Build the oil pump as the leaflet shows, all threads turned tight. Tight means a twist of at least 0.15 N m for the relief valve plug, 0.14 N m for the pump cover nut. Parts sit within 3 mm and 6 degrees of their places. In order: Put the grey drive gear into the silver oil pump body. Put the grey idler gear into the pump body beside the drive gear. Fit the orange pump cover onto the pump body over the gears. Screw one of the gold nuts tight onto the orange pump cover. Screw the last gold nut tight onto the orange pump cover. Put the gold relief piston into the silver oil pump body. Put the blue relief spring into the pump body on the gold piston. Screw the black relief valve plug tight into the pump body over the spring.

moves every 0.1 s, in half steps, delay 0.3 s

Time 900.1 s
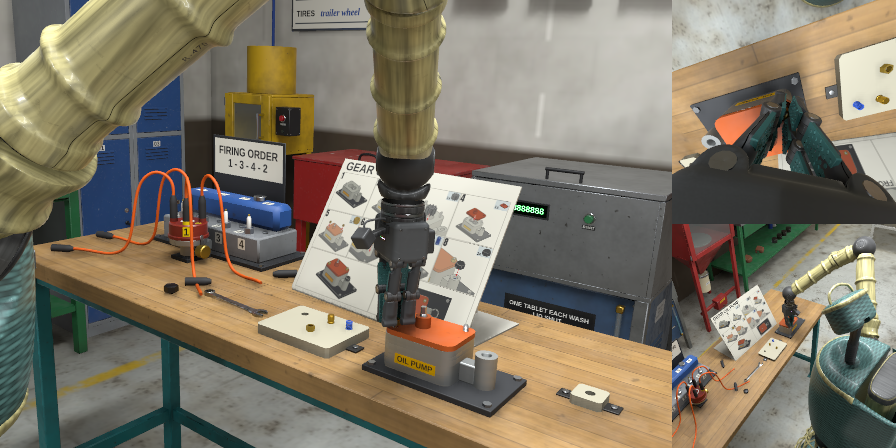C514 R526589479500600501479499598008e503458385

R500500500498616500500e451448579
R498500500498618500500
R498500500498616500500e448456586
R498498500498614500500e449464584
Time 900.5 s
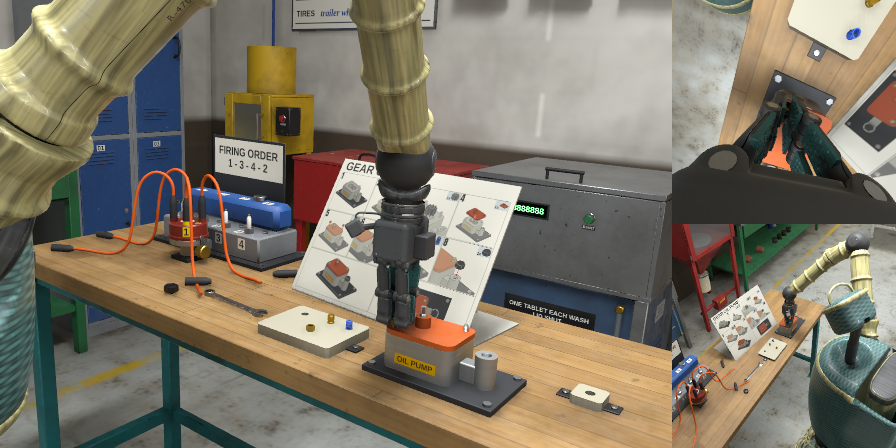C514 R526589479499600502571499571008e492444403

R498498500498610500500e451470581
R498498500498594500500
R498498500498560500500e462484563
R498498500498530500500
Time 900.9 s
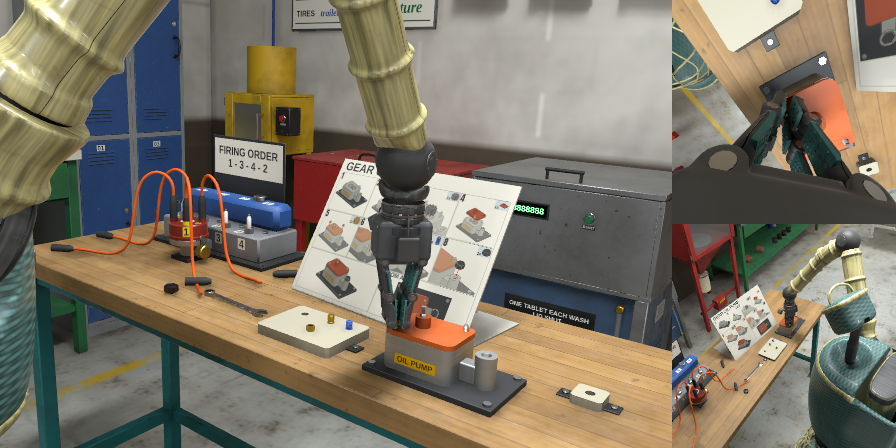C514 R526590479500600502600501492008e481436420

R498498500498512500500e484496527
hold
hold
R498498500500500500510
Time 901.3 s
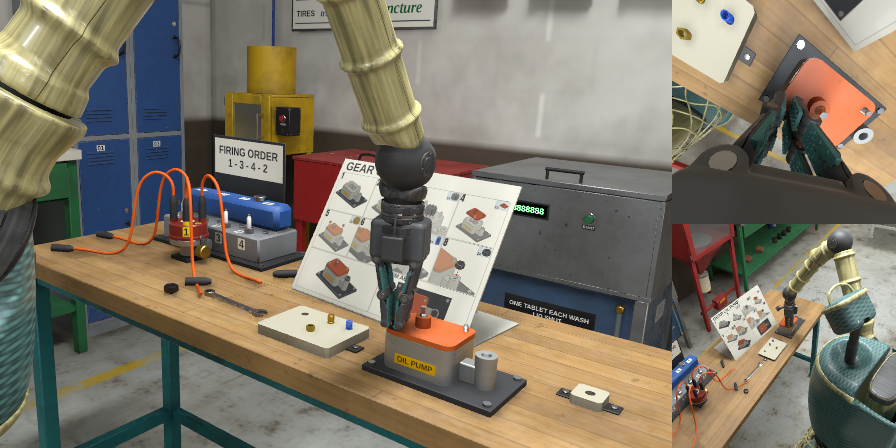C514 R526590479500600502593501463008e476434428

R498498500500500500508
hold
hold
hold
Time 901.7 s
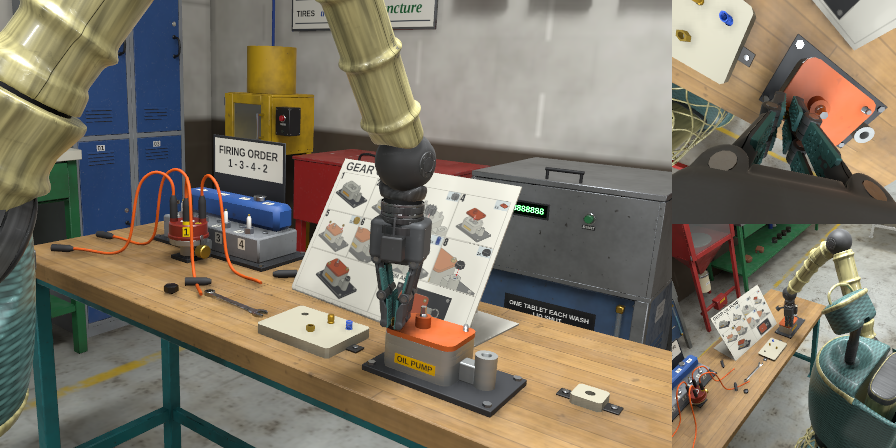C514 R526589479500600502593501463016e475433430

R500490500500490500500e494496501
R500480500500478500500e486490498
R500480500500448500500e500494474
R500486500500416500500e525506443
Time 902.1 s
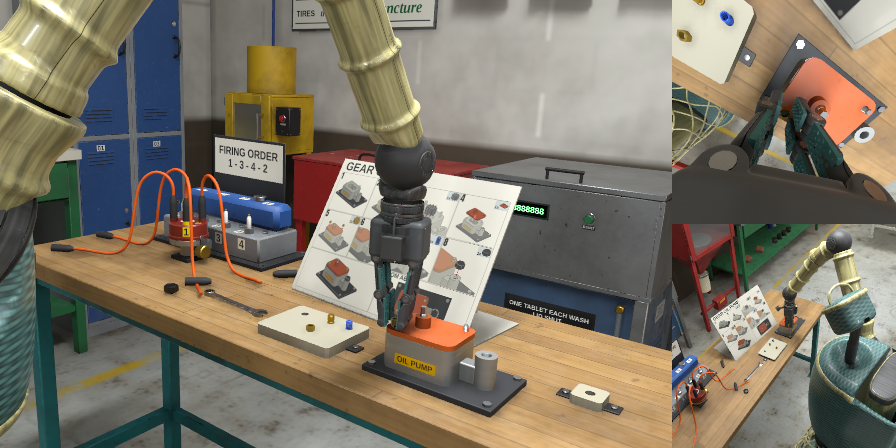C514 R526589479500600501594501465016e474433430

R502494500500396500500e543516422
R500500500500388500500e551526416
R498500502500384500500e554534414
R498500500500384498500
